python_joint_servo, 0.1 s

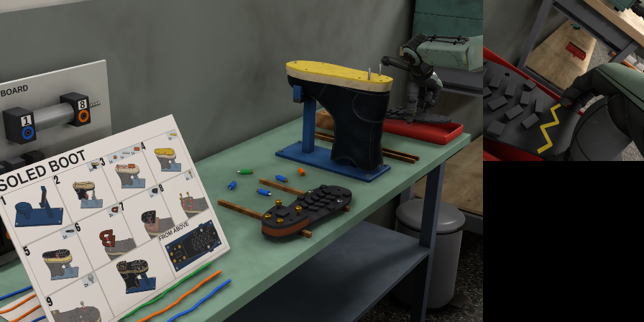R joints -39 32 50 -34 -63 74, 658 353 838, 4 7 -100, 93 -37 1, 78, tips 18 8 149, 30 106 150, 8 104 150, -14 51 67. Torso joints 762. Base. Camera -1300 349 1453, 89 26 -38, 28 -96 0
arm.servo_j([-0.683, 0.556, 0.868, -0.601, -1.092, 1.285])
arm.gripper.move(0.078)
arm.move_thumb(0.018, 0.008, 0.149)
arm.move_index(0.030, 0.106, 0.150)
arm.move_middle(0.008, 0.104, 0.150)
arm.move_ring(-0.014, 0.051, 0.067)
torso.move(0.762)
base.move(0.000, 0.000, 0.000)

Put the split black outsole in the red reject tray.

arm.servo_j([-0.682, 0.559, 0.858, -0.601, -1.083, 1.289])
arm.gripper.move(0.063)
arm.move_thumb(0.023, 0.056, 0.139)
arm.move_index(0.029, 0.080, 0.148)
arm.move_middle(0.008, 0.080, 0.145)
